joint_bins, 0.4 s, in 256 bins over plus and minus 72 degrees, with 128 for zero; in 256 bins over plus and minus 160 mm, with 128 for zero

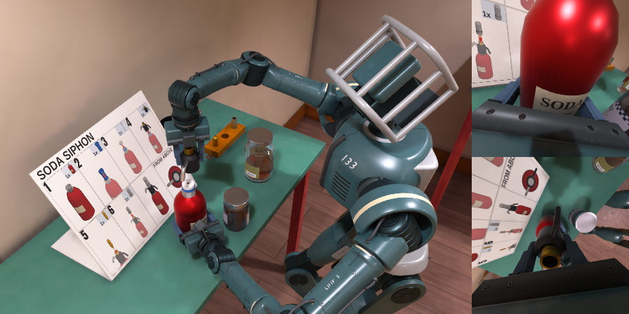R joints 109 16 -89 70 105 -102 -46, 518 -66 1103, 0 -1 -100, -98 -20 0, 52. L joints 58 33 -88 90 -139 -6 22, 531 -41 880, 45 -88 -17, -89 -46 0, 93. Torso joints 369. Base. Camera 425 846 1914, -3 -75 -66, -100 4 0

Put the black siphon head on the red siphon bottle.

125 119 127 121 126 131 120 95 128 128 128 128 128 128 128 176 129 128 128 128
